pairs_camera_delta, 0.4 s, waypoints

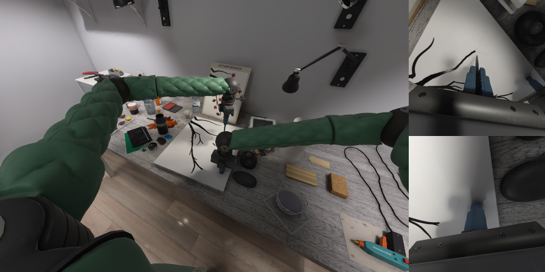R 89 180 729, 0 75 66, 91 27 -31, 0. L 122 -82 830, -1 75 66, 10 65 -75, 7. Base. Head 21 41. Camera 1405, 0 -75 -66

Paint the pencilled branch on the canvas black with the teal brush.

R: position x=+0 y=+3 z=+2 rotation rx=+0.0 ry=+0.1 rz=-0.1 grip=+1 | L: position x=+13 y=+7 z=+8 rotation rx=+0.3 ry=+0.3 rz=+0.4 grip=-7 | base forward=+0 left=+0 turn_left=+0.0
